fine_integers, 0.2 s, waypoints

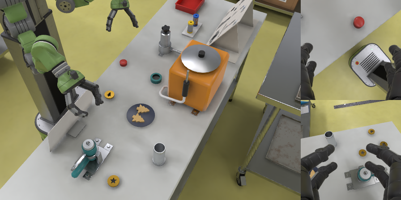R 555 -407 303, 76 -22 -61, -28 -96 0, 54, tips 18 -35 146, 18 34 146, -18 34 146, -18 -34 146. L 336 197 138, 27 -41 -87, -68 -73 13, 126, tips 18 74 147, 18 -74 147, -18 -74 147, -18 74 147. Base. Camera 1018 -895 1187, -26 55 -80, 90 43 0
55525,-40726,30300,26868,-3795,13188,5369,1842,-3527,14646,1842,3442,14650,-1842,3442,14650,-1842,-3443,14648,33561,19720,13807,26075,-9758,5910,12610,1843,7401,14657,1842,-7409,14653,-1842,-7408,14653,-1842,7409,14653,0,0,0

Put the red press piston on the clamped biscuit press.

54462,-38708,30184,26940,-3682,13115,5416,1842,-3544,14647,1842,3547,14657,-1842,3547,14657,-1842,-3450,14656,33467,19572,13871,26081,-9766,5933,12610,1843,7402,14656,1842,-7410,14652,-1842,-7410,14652,-1842,7410,14652,39,-37,-3
